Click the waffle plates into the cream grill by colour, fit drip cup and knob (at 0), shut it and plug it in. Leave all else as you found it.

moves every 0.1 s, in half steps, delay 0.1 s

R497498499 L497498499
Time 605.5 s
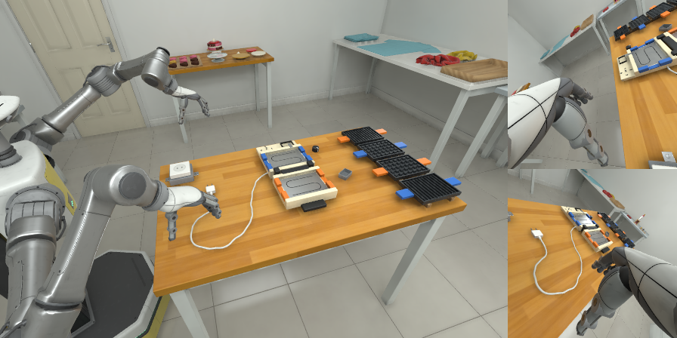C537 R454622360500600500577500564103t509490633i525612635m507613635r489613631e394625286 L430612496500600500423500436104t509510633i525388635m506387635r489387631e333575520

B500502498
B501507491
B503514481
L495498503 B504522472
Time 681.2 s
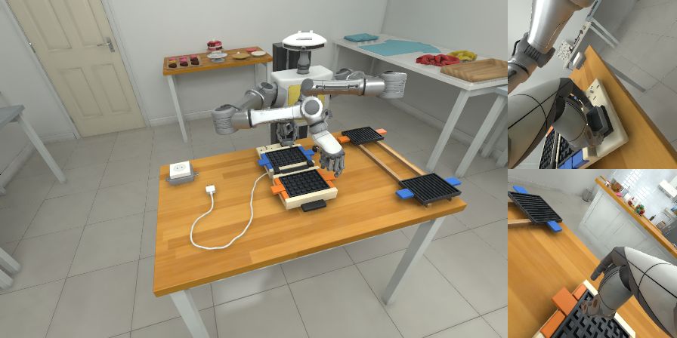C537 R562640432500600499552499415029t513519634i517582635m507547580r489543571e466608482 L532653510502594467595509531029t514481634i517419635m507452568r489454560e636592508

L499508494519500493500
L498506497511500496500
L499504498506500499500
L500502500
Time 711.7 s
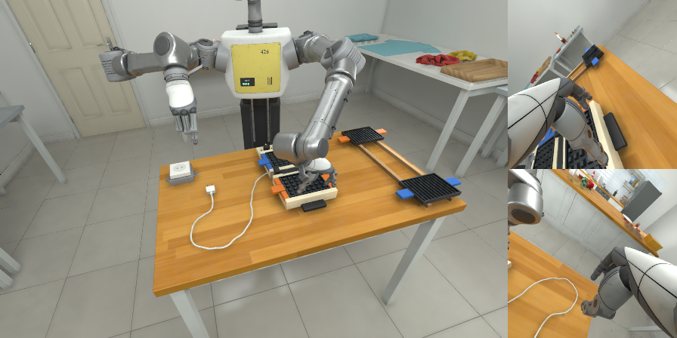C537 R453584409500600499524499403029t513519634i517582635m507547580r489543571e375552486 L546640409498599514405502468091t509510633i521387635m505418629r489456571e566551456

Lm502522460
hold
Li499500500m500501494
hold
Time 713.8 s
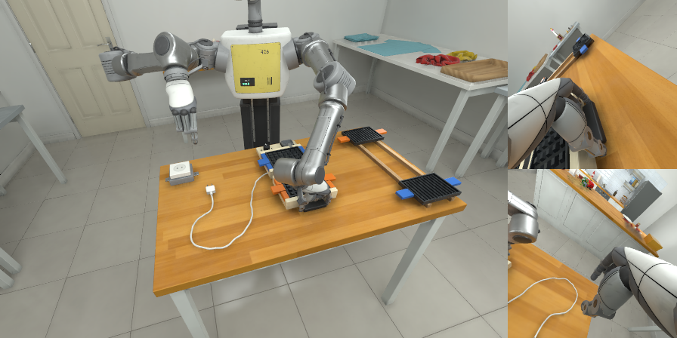C537 R453584409500600499524499403029t513519634i517582635m507547580r489543571e375552486 L546662409498599514405502468057t510499634i516399636m506453578r489456569e562568456

Lt502461496m500500497r500500497
Lt502462496m500500497r500500497
Lt502462497m500500497r500500497
Lt502462497m500500497r500499497
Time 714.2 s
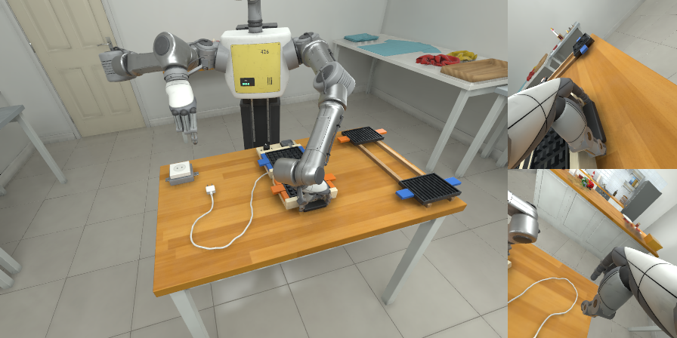C537 R453584409500600499524499403029t513519634i517582635m507547580r489543571e375552486 L546662409498599514405502468056t511498634i517399636m506453574r489456565e562568456

Lt502461497i502539497m501500497r500499497
Lt502461497m501500497r500499497
Lt502461496m500500497r500499498
L501496502t502461496m500499497
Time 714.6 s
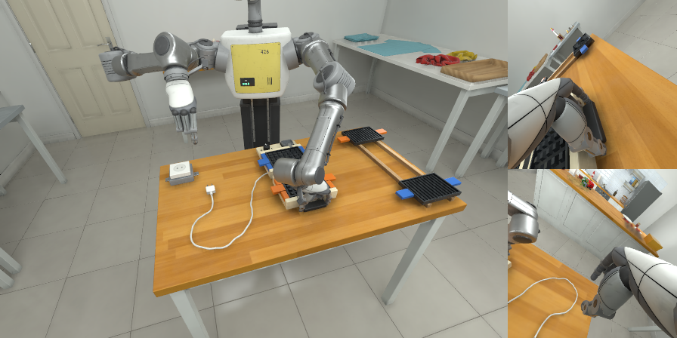C537 R453584409500600499524499403029t513519634i517582635m507547580r489543571e375552486 L546662409498599514405502468056t511498634i517399636m507453570r489455562e562568456

L502482499t502461496r500499499
L503464498t502461497
L503442498497502499500t502461497
L503426501t502461497
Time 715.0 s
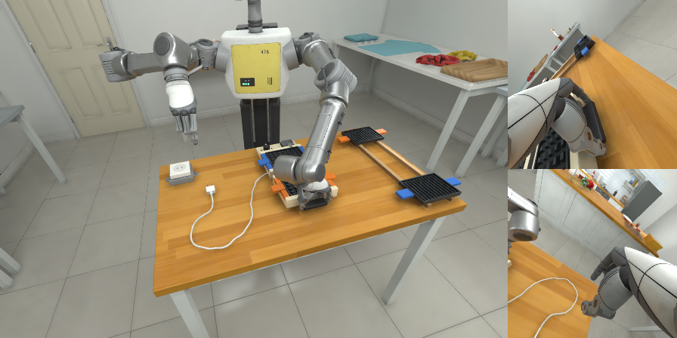C537 R453584409500600499524499403029t513519634i517582635m507547580r489543571e375552486 L546660408498599514405502468057t511498634i517399636m507452568r489454561e562566456

L500414507498500501500t502461496
L497402514498500501500t502461496
L495400524t502461496
L493402532498500501500t502461497
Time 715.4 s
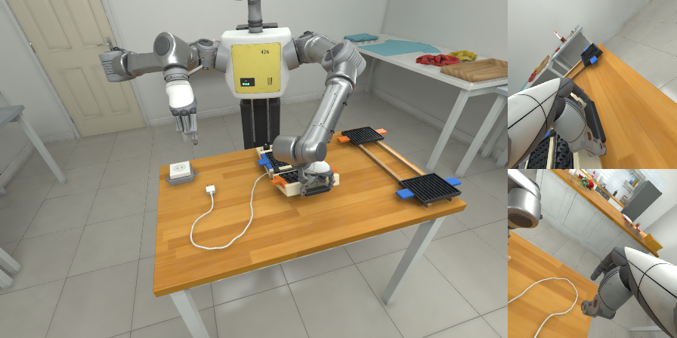C537 R453584409500600499524499403029t513519634i517582635m507547580r489543571e375552486 L546641409498599511405502468057t511498634i517399636m507452568r489454560e567553456

L491408540499500498500t502461497e515432514
L489414548t502461497e515434517
L485418558500500500500t502461496e516438519
L484424563t502461496e517444520
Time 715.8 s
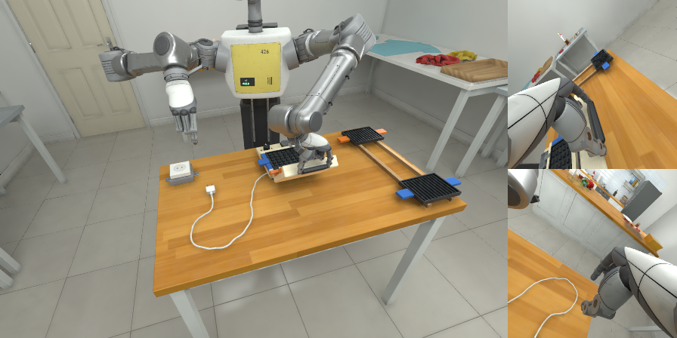C537 R453584409500600499524499403029t513519634i517582635m507547580r489543571e375552486 L544623418499600509405502468057t510499634i517399636m507452568r489454560e572537459

L482432571500500500500t502461496e517450520
L481438577500500500500t502461497e514454520
L479448582500502500500t502461497e511458519
L478456588500500500500t502461497e509464518
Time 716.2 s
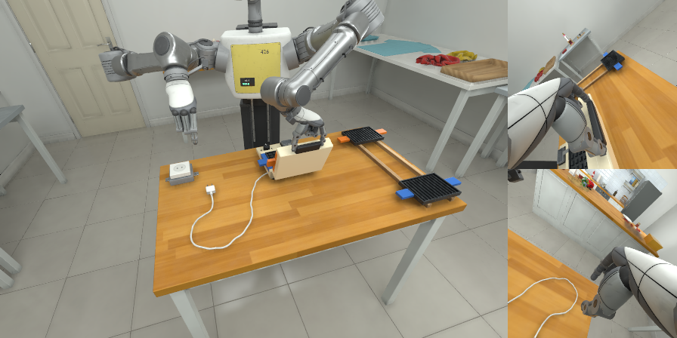C537 R453584409500600499524499403029t513519634i517582635m507547580r489543571e375552486 L540610432500600507405502468057t511499634i517399636m507452568r489454560e576524465

L477466590500500500500t502461497e506472515
L477476590t502461496e503478512
L476486593501500502500t503460496e495482508
L475496594501500502500t503460497e490488503
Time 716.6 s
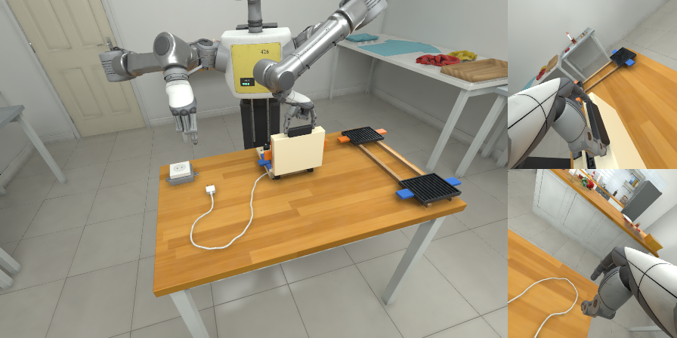C537 R453584409500600499524499403029t513519634i517582635m507547580r489543571e375552486 L535605448500600505405502469057t510499634i517400636m507452568r489454560e578516469

L476506593500500500500t503461497e483496499
L476516593t503461497e478502494
L477526590501500502500t503460497e473508490
L479534587501500502500t503460496e466516485
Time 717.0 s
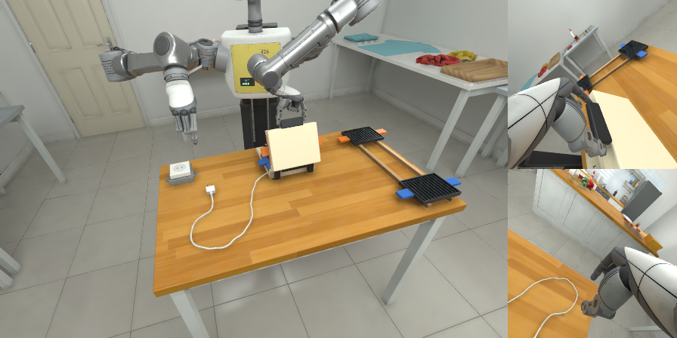C537 R453584409500600499524499403029t513519634i517582635m507547580r489543571e375552486 L529606469501600504405502468057t510499634i517400636m507452568r489454560e575514469

L479544582500500500500t503460496e458524481
L481552577t503460497i501538497e452532478
L482560571501500502500t503460497
L485566565499500503500t503460497
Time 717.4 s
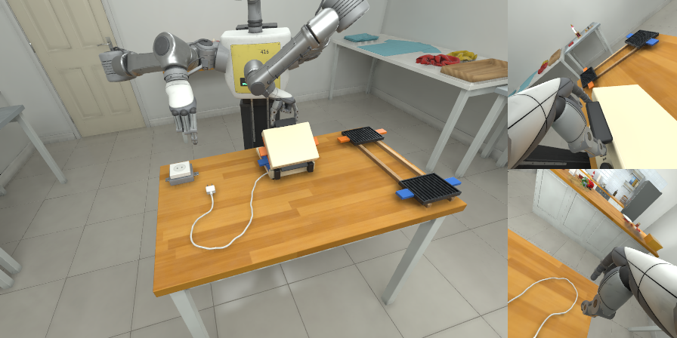C537 R453584409500600499524499403029t513519634i517582635m507547580r489543571e376552486 L525616486502600502405502468057t510499634i517400636m507452568r489454560e565517466

L487568557t504460496
L490570546500500500500t504460496
L493564535t504460496
L496554525499500503500t504460496
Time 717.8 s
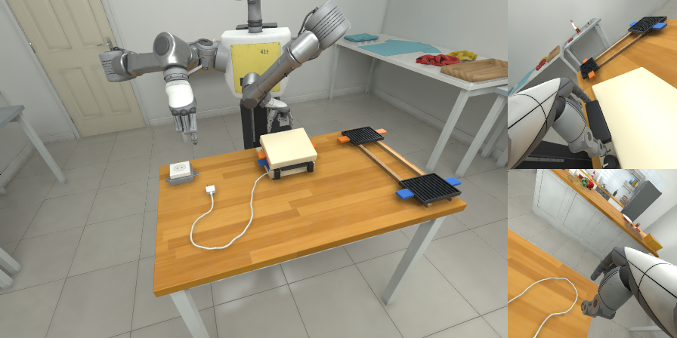C537 R453584409500600499524499403029t513519634i517582635m507547580r489543571e376552486 L522631497502600501405502469057t510499634i517400636m507452568r489454560e553527461

L498544520499500503500t504460496
L499538514t504461497e478530494
L500532512t504460497
L501526509t504460497
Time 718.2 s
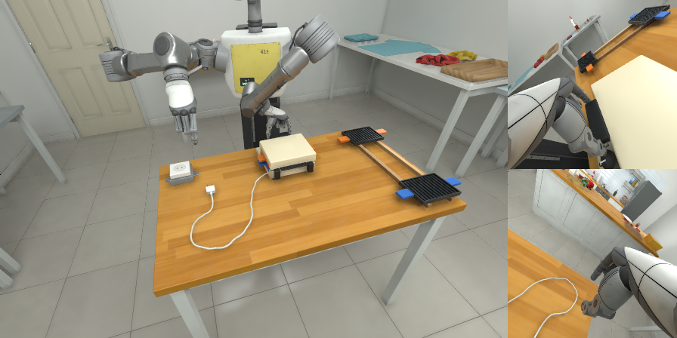C537 R453584409500600499524499403029t513519634i517582635m507547580r489543571e376552486 L521641500502600500405502469057t510499634i516400636m507452568r489454560e546536459

L501514506t504460496
Lt504460496
Lt504460496
L502500503500500500500t504460497
Lt504460497
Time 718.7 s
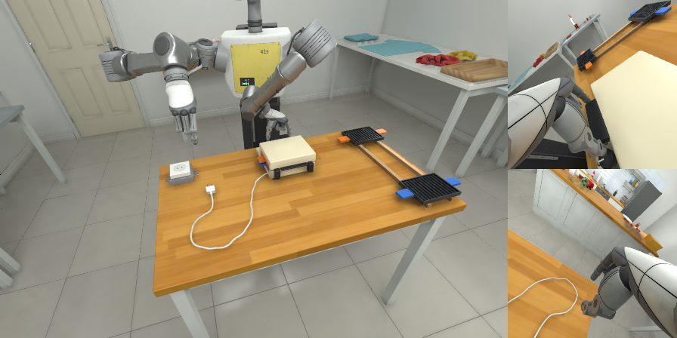C537 R453584409500600499524499403029t513519634i517582635m507547580r489543571e376552486 L521643501502600501405502468057t510499634i517400636m507452568r489454560e544539459

Lt504460497
Lt503469499i501529499
Lt501490501i500510501
Lt500501500i500499500
hold
Li500499500
Lt500499500i500499500
Lt500500501i500499500
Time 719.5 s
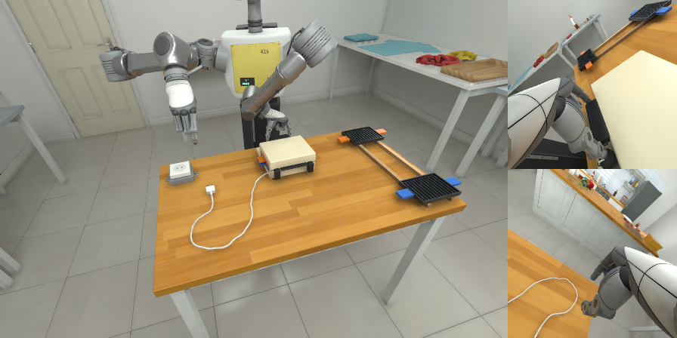C537 R453584409500600499524499403029t513519634i517582635m507547580r489543571e376552486 L521644501502600501405502468061t510502634i517398636m507452568r489454560e544539459

Li500499500
L503494501
L503462501t500502500i500497501
L501428502
L502410503i500498500m500501502r500501502
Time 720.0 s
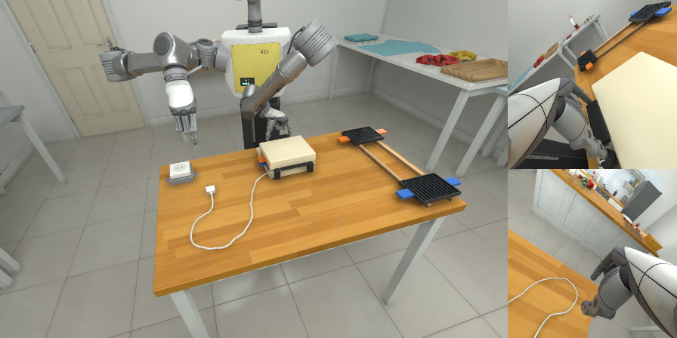C537 R453584409500600499524499403029t513519634i517582635m507547580r489543571e376552486 L521641501502600501405502469063t510503635i517396636m507452568r489454560e545536459

L502414503t500502500i500498500m500501506r500502505
L501446502r500503507
L501480502m500500507r500502507
Lm500500506r500500506
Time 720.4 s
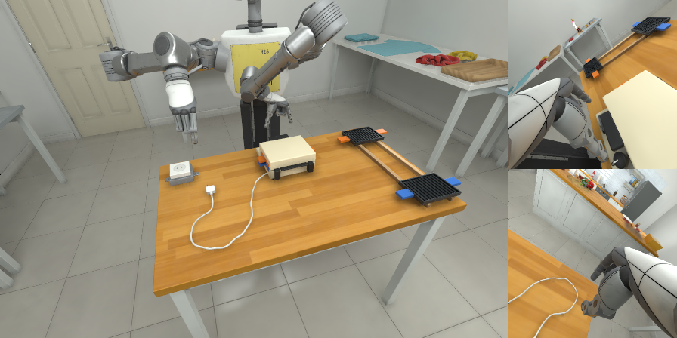C537 R453584409500600499524499403029t513519634i517582635m507547580r489543571e376552486 L521625501501600500405501469067t509506634i517392636m507453573r489456565e551524462

Li499499500m500500506r500500504
hold
Rt499498501i500505501m499500504 Lr500500501
Rt498489502i503515502m498505524
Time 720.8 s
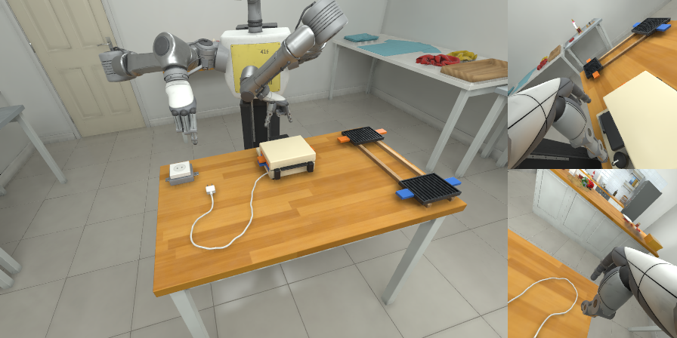C537 R453584409500600499524499403029t513519634i517582635m507547580r489543571e376552486 L521624501502600501405502468067t509506634i516393636m507453580r489457571e551524462

Rt496478501i505524501m498524545
Rt496475499i508524499m501557548
Rt497481498i505515498m503560531
Ri504507498m501540509
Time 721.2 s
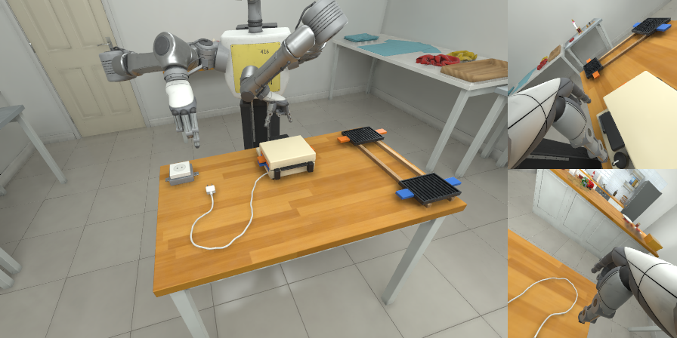C537 R453584409500600499524499403072t510499635i522605637m506569625r489543571e376552486 L521624501502600501405502468067t509506634i516393636m507453580r489457571e551524462

Rm500518500
hold
R502500503500498500500t500502501i500502500m500496501
R501508506502492499500t501506501i500499500m500490501
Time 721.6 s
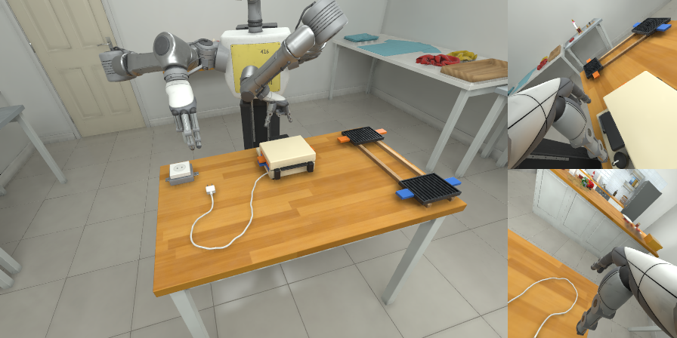C537 R453584409500600499524499403103t509490633i525609636m507611635r489543571e376552486 L521624501502600501405502468067t509506634i516393636m507453580r489457571e551524462

R501518509503484498500t501509500i500495499m500487500
R498530513507474496500t502510501i500491500m500489500
R498538515509466495500t501507500i500490499m500489500
R499542517509464495500i501491500m500489500
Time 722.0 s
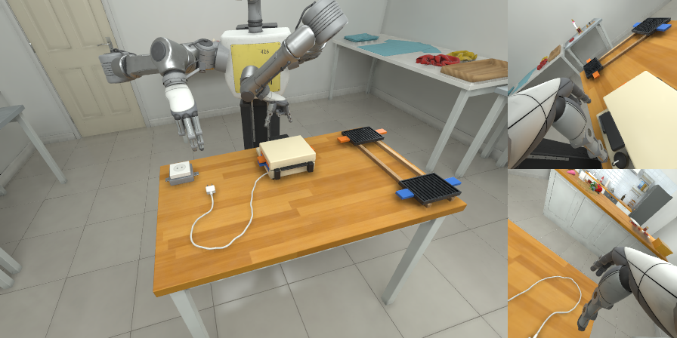C537 R453588411501600502535501406087t510498635i525603636m507599635r489543571e374555487 L521624501502600501405502468067t509506634i516393636m507453580r489457571e551524462

R500542519509464495500t500502498i500490500m500489500
R500544519511464496500t501505499i500490500m500495500
R500542519511464496500t501508500i500490500m500496500
R499542517509464495500t502510500i500496500
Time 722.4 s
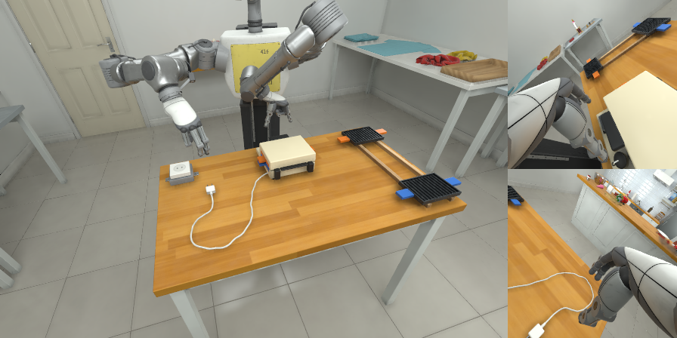C537 R452598414503599510558506419069t511504634i525591636m507587635r489543571e371559490 L521624501502600501405502468067t509506634i516393636m507453580r489457571e551524462

R499542517509464495500t502511500i500497500
R500544519509464495500t501514499i500493499m500492498r500500499
R501542518510464497500t500500501i500499500m500499500r500500501
R500542519510464497500t500499500m500501500
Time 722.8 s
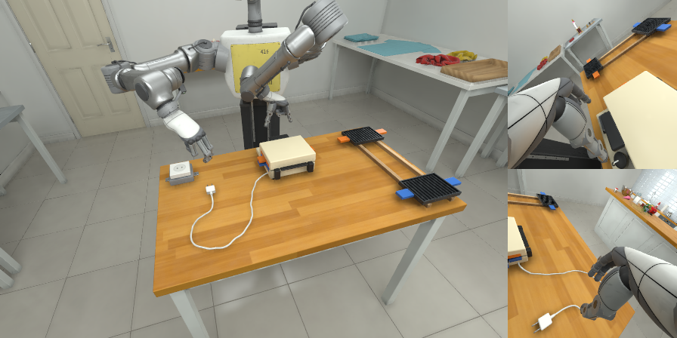C537 R451607418504598517578508438051t513517634i525584635m507584635r489543571e371564489 L521624501502600501405502468067t509506634i516393636m507453580r489457571e551524462

R501542518510462494500t500498500r500500501
R499544517510462494500t500501500i500501500
R499542517510464497500
R500544519510464497500e527526479
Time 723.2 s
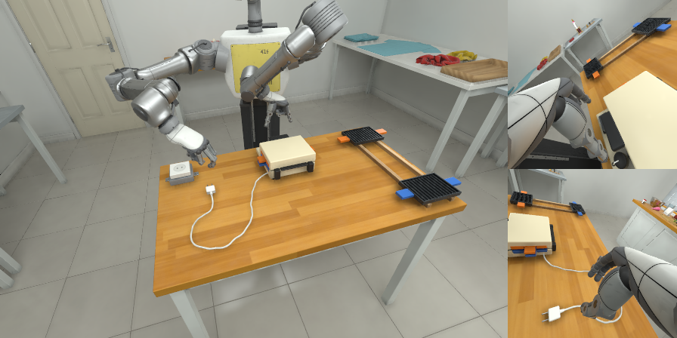C537 R451616422502597525592508462052t513517634i525585636m507585635r489543572e374571487 L521624501502600501405502468067t509506634i516393636m507453580r489457571e551524462

R501542518510464497500e531524477
R501542518510464497500e536528474
R501542518510464497500e537528476
R501542518510464497500
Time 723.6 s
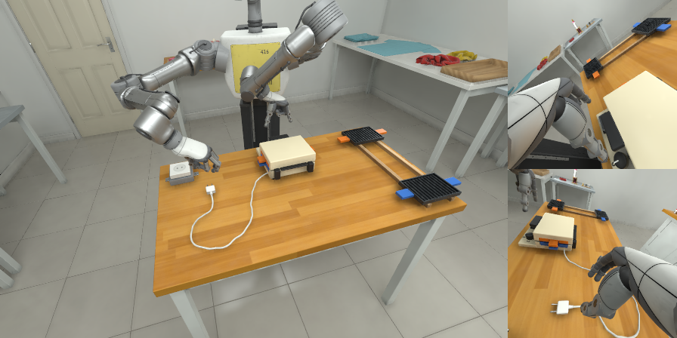C537 R450626425497595531599507488051t513517634i525585635m507585635r489543572e379576483 L521624501502600501405502468067t509506634i516393636m507453580r489457571e551524463

R500542519510464497500
R500544519509464495500
R500542519509464495500
R502534515508470498500
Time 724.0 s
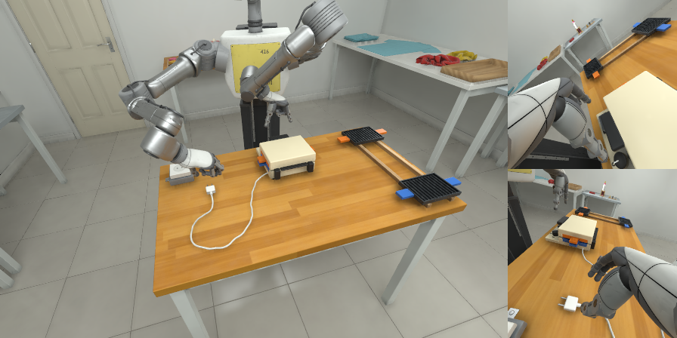C537 R450634428492593536599504511051t513517634i525585635m507585635r489543572e386582479 L521624501502600501405502468067t509506634i516393636m507453580r489457571e551524462

R503524512506478499500
R502512508503488501500
hold
hold
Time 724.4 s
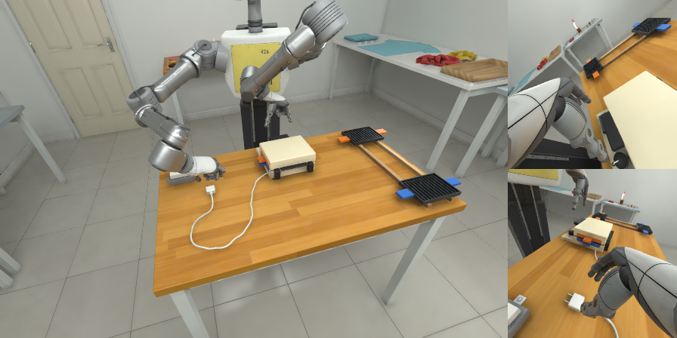C537 R450641431488591539595500531051t513517634i525585635m507585635r489543572e392586476 L521625501502600501405502468067t509506634i516393636m507453580r489457571e551524463

R501498502500500500500
hold
R502508503
R500522507500504500500
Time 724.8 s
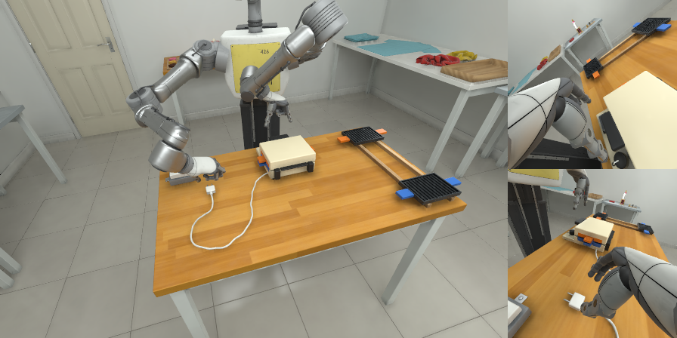C537 R449642431487591539595500531051t513517634i525585635m507585635r489543572e392586476 L521624501502600501405502468067t509506634i516393636m507453580r489457571e551524463

R497542514500508500500
R494558517498510501500
R492564518498508501500e494530513
R494558517e499526510
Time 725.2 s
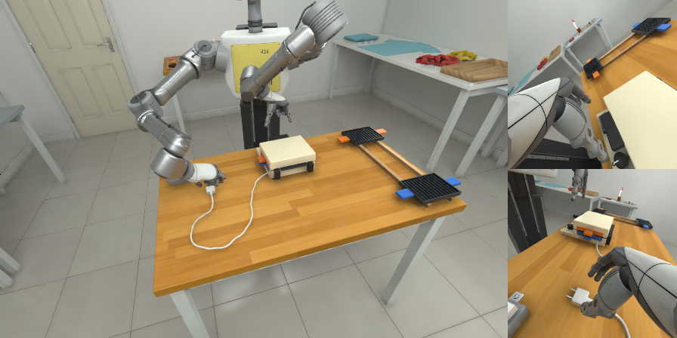C537 R448652434489591539596500526051t513517634i525585635m507585635r489543572e390591479 L521624501502600501405502468067t509506634i516393636m507453580r489457571e551524462

R498546515500502500500t501504500i500496500m500497500e502522508
R499536514t501507500i500493500m500493500
R499524510t502510500i500490500m500490500
Rt502511500i500489500m500489500
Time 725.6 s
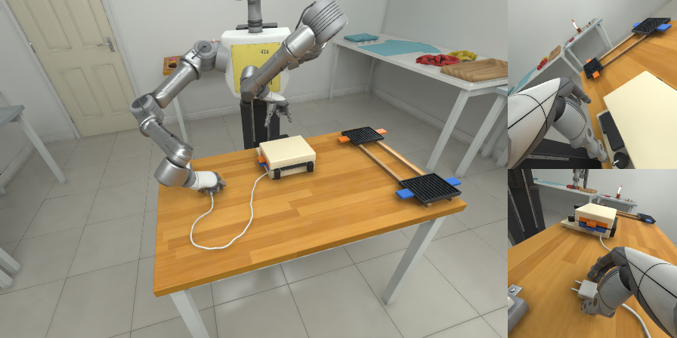C537 R447661436490591539597500525045t513520634i525581635m507582635r489543572e390595481 L521624501502600501405502468067t509506634i516393636m507453580r489457571e551524463

Rt502511500i500489500m500489500
Rt500506498i500497499m500498499r500500499
R499502503t501517495i499494497m499494497r500500497
Rt503528490i498489495m499490495
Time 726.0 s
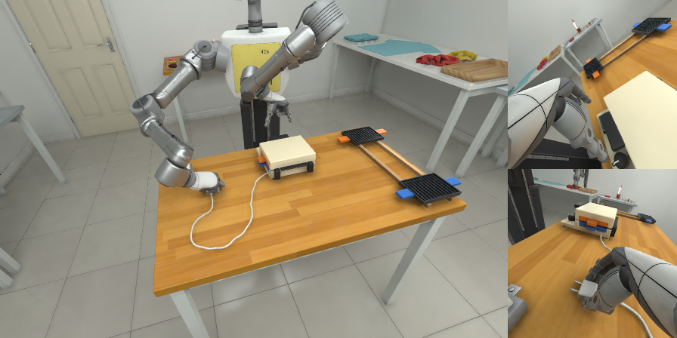C537 R448662436490591539597500525032t514526635i526574636m507575635r489543571e390596481 L521625501502600501405502468067t509506634i516393636m507453580r489457571e551524463

Rt502527491r500500497
Rt502526491i498485496m499487496r500500497
Rt502525492r500500497
Rt502525492r500500497
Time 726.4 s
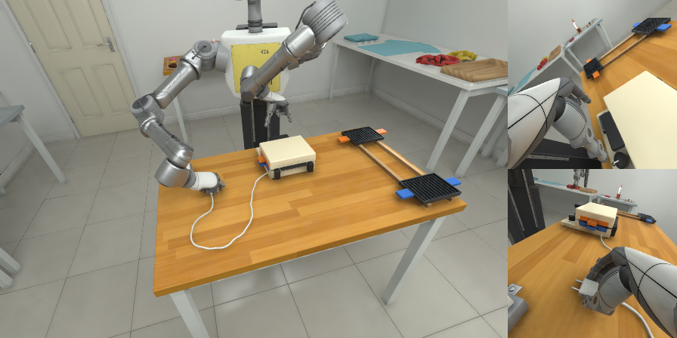C537 R447662437490591539597500525030t515529633i526575635m507575634r489543567e389596482 L521624501502600501405502468067t509506634i516393636m507453580r489457571e551524463

Rt502525492r500500497
Rt502526491r500501497
Rt502526491r500501497
Rt502526491r500501497
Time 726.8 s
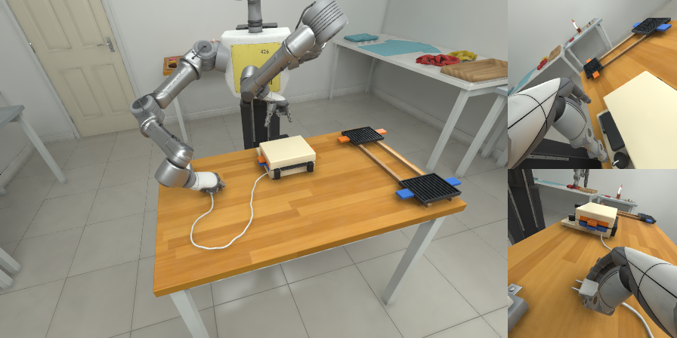C537 R447662437490591539597500525030t515528634i525575635m507575634r489544564e389596482 L521624501502600501405502468067t509506634i516393636m507453580r489457571e551524463

Rt502526492r500501498
R501490502t502525492
R501474502t502525492r500502499
R501452502t501522493i499487497m500489497
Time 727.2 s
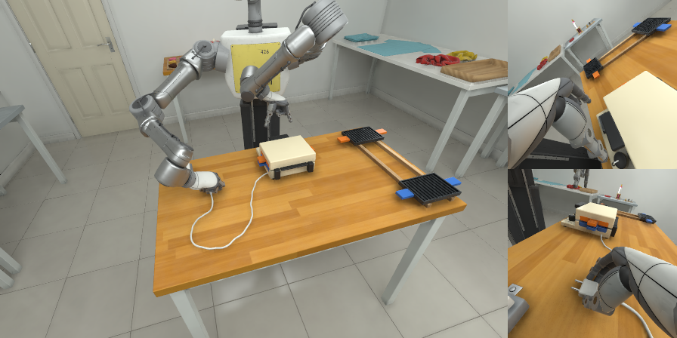C537 R447662437490591539597500525030t515528634i525574635m506575634r489545561e389596482 L521625501502600501405502468067t509506634i516393636m507453580r489457571e551524463

R502434503497500499500t500517495i499490498m500491498
R499430505495500499500t500517496
R493440511489498497500t500518495
R485454518481498495500t501521494i499488497m500490496
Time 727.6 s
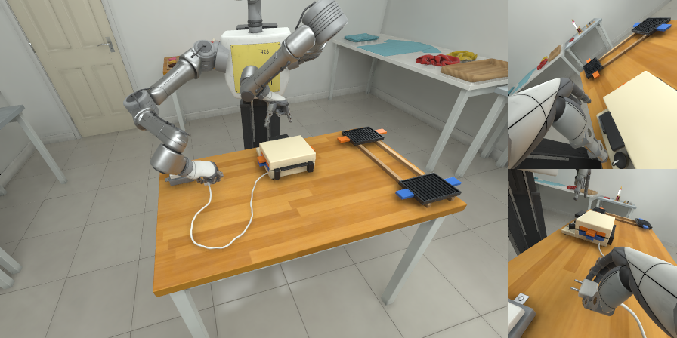C537 R447650437490592537597500525031t515528634i526574635m507575635r489547560e385591482 L521624501502600501405502468067t509506634i516393636m507453580r489457571e551524463

R478468525474500492500t501525493i499488497m500489496e441478542
R471476529468500489500t501527491i498486496m499488495
R469480530465500488500t501527491
R470482532466500490500t501527491
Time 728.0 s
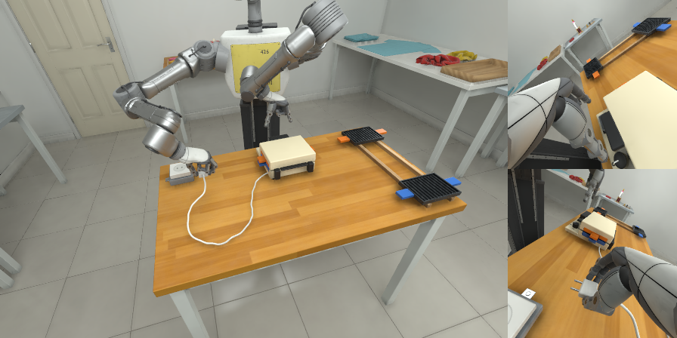C537 R442643441496599516597500526030t515528634i526574635m507574635r489547560e373586492 L521624501502600501405502468067t509506634i516393636m507453580r489457571e551524462

R470484532466500490500t501527492
R472484531464500491500t501527492
R470484532463500489500t501527492
R470486532463500489500t501527491
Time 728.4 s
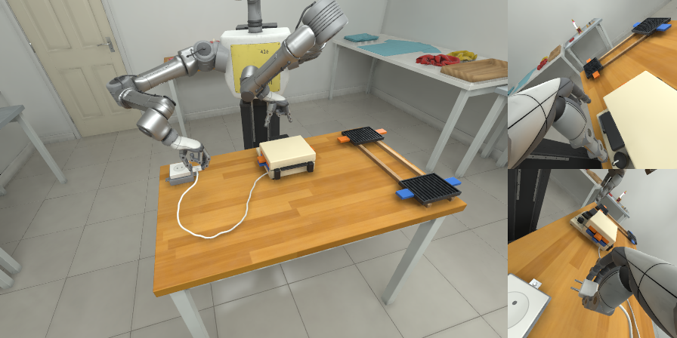C537 R436640445501600494597500526030t515528634i525574635m506574635r489547560e360582508 L521624501502600501405502468067t509506634i516393636m507453580r489457571e551524462

R470488532466500490500t501527491
R470488532466498490500t501527491
R469488530464498491500t501527491
R470490532463500489500t501527491e472458582
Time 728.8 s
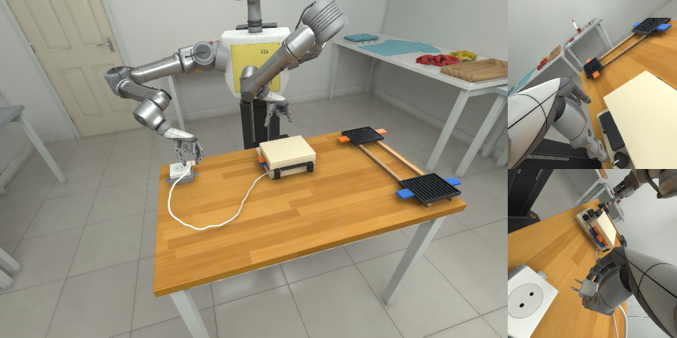C537 R430637451509594468597500526030t515528634i525574635m506574635r489547560e350577526 L521624501502600501405502468067t509506634i516393636m507453580r489457571e551524462

R472492531463500489500t501527491
R472494531464500491500t501527491
R471498529464500491500t501527491
R471500529463498489500t500527491
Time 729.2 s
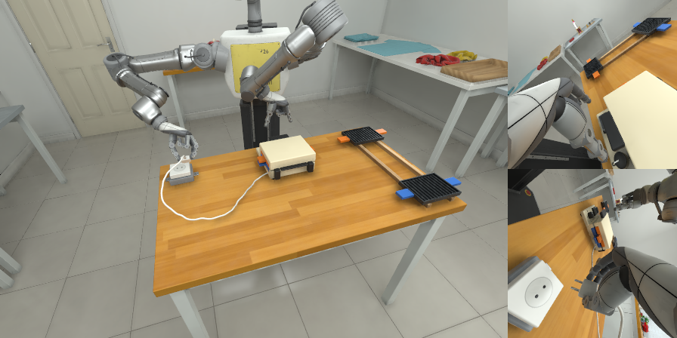C537 R423635457515580442597500526030t515528634i525574635m506574635r489547560e345568543 L521624501502600501405502468067t509506634i516393636m507453580r489457571e551524462

R471504529463498489500t500527491
R471506529464500491500t500527491
R472506528464500491500t500527491
R472506528464498491500t500527491
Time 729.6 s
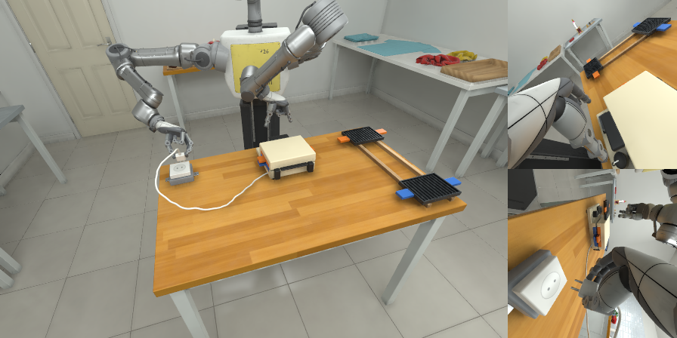C537 R417635462521561424596500526030t515528634i525574635m506574635r489547560e344561557 L521624501502600501405502468067t509506634i516393636m507453580r489457571e551524462

R471508526464498491500t500524493i499488497m500489496
R476516522473500493500t500526491i499486496m500488495
R485526514484502496500t500527491e518588554
R497526507t500527491e513556522
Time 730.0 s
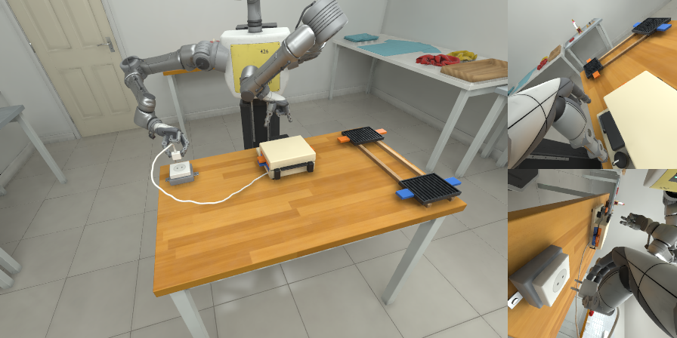C537 R412637466524543413596500527030t515528634i526574635m507574635r489547560e345579575 L521624501502600501405502468067t509506634i516393636m507453580r489457571e551524462

R501514502t500527492i498487497
R503502501498500501500t500527492
Rt500527492
Rt500526491
